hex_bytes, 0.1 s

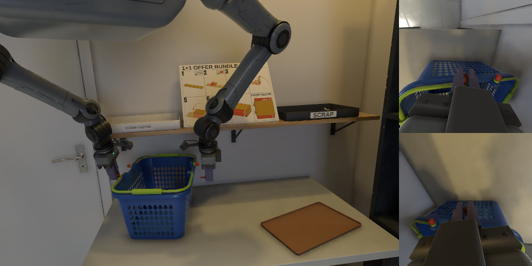R 20 365 839, 2 95 31, -5 31 -95, 14. L -355 358 874, 2 94 34, 6 -34 94, 13. Base. Camera 1372, -1 23 97, 100 5 0

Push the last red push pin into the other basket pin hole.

7B57D37F3817806808FEB800800800800800800FF2800800800
